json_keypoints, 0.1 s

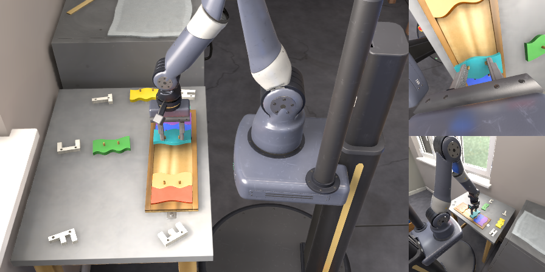R 362 3 909, -1 1 -100, 99 12 -1, 46. Base. Camera 174 1019 1921, 7 -71 -70, -100 -9 0
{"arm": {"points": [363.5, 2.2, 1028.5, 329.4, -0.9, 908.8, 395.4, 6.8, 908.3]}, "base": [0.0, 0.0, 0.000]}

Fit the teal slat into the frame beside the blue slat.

{"arm": {"points": [361.2, 1.1, 1021.4, 332.0, -1.8, 901.6, 388.0, 4.9, 901.1]}, "base": [0.1, -0.1, 0.000]}
